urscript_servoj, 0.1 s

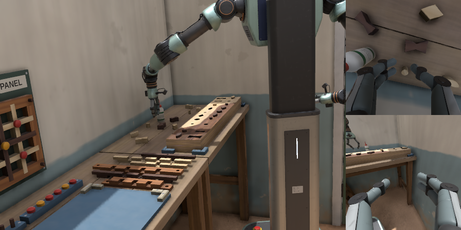R joints -32 24 87 129 -50 -36, 334 -213 75, 65 73 -21, 75 -67 0, 58, tips 0 -38 146, 12 37 147, -12 37 147. L joints -10 60 71 65 -71 -26, 349 625 79, 1 -1 -100, -99 16 -1, 29, tips 0 24 145, 12 -22 146, -12 -23 147. Torso joints 863. Base. Camera -1608 460 534, 97 3 -23, 1 -100 -9
servoj([-0.5621, 0.4129, 1.5190, 2.2475, -0.8786, -0.6207]) # right
rq_move(137) # right
set_thumb([0.000, -0.038, 0.146]) # right
set_index([0.012, 0.037, 0.147]) # right
set_middle([-0.012, 0.037, 0.147]) # right
servoj([-0.1721, 1.0433, 1.2469, 1.1287, -1.2357, -0.4543]) # left
rq_move(196) # left
set_thumb([0.000, 0.024, 0.145]) # left
set_index([0.012, -0.022, 0.146]) # left
set_middle([-0.012, -0.023, 0.147]) # left
set_torso([0.863])
set_base([0.000, 0.000, 0.0000])

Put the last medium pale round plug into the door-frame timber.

servoj([-0.5618, 0.4130, 1.5177, 2.2485, -0.8796, -0.6217]) # right
servoj([-0.0170, 0.9915, 1.0207, 1.0707, -1.2592, -0.5540]) # left
rq_move(197) # left
set_thumb([0.000, 0.023, 0.145]) # left
set_middle([-0.012, -0.022, 0.146]) # left
